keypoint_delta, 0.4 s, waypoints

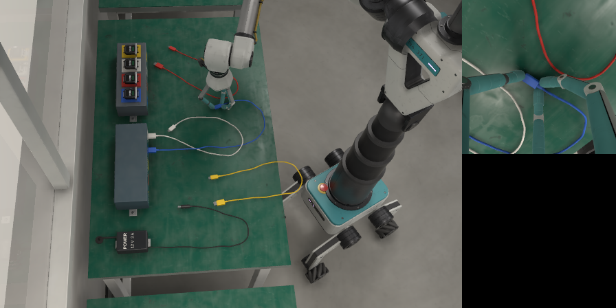R 56 1528 954, 8 100 3, 96 -8 28, 18, tips 0 -29 199, 6 4 200, -9 4 199. Base. Camera 1544, 5 89 45, 100 -6 0

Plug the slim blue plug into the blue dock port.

R542503512438483481404500471t500502500i495496498m504498499 B500500500
